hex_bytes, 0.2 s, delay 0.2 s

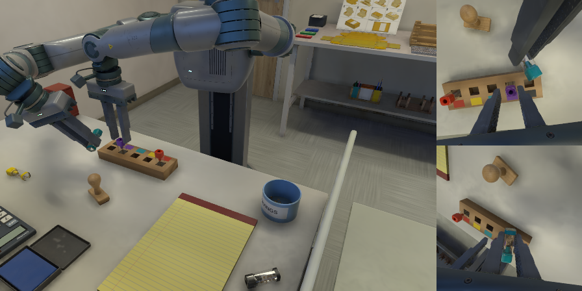R -348 436 683, 45 85 29, -89 39 24, 21. L -284 446 733, 0 100 -1, -90 1 44, 34. Base. Camera 531, 0 54 84, 100 -1 0

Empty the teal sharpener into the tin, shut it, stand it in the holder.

8575D88D89156DE86DFFF76162568F8DA8C291FBB2800800800
